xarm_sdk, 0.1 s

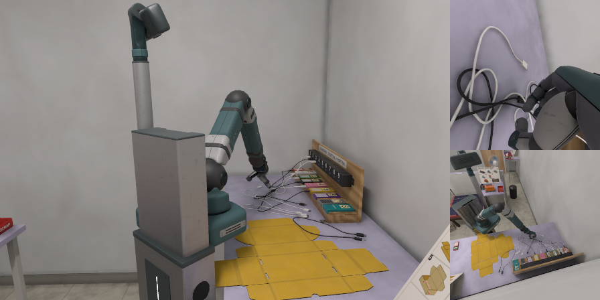R 654 217 60, 44 -29 -85, 56 83 1, 5, tips 17 32 106, 18 60 108, 6 43 74. Base. Camera -574 -739 580, 68 71 -20, 72 -70 -3
arm.set_servo_cartesian([654.1, 217.2, 59.7, 179.3, 31.6, 145.4])
arm.set_gripper_position(41)
arm.move_thumb(17.2, 32.0, 106.2)
arm.move_index(18.0, 60.3, 107.9)
arm.move_middle(5.8, 43.0, 73.7)
base.move(0.0, 0.0, 0.0)

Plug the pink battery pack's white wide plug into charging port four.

arm.set_servo_cartesian([694.4, 238.0, 58.6, 179.1, 38.9, 151.1])
arm.set_gripper_position(23)
arm.move_thumb(17.2, 32.9, 106.1)
arm.move_index(17.8, 59.2, 107.7)
arm.move_middle(5.6, 43.2, 74.0)
